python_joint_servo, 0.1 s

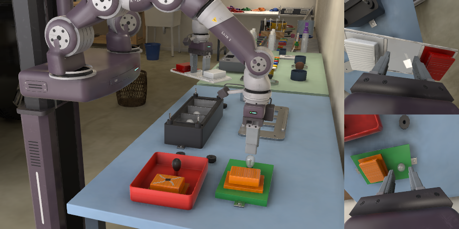R joints 0 52 19 61 1 48 1, 571 -188 80, -1 1 -100, 4 100 1, 38. L joints 39 11 34 109 0 25 14, 306 388 132, 0 0 -100, -81 58 0, 62. Torso joints 742. Base. Camera 621 -1135 491, -26 91 -33, 96 27 0
right.servo_j([0.005, 0.910, 0.336, 1.061, 0.018, 0.842, 0.026])
right.gripper.move(0.038)
left.servo_j([0.687, 0.196, 0.601, 1.907, 0.008, 0.438, 0.253])
left.gripper.move(0.062)
torso.move(0.742)
base.move(0.000, 0.000, 0.000)

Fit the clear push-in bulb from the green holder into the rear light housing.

right.servo_j([0.006, 0.917, 0.338, 1.059, 0.018, 0.835, 0.024])
left.servo_j([0.686, 0.195, 0.600, 1.908, 0.007, 0.440, 0.253])
left.gripper.move(0.066)
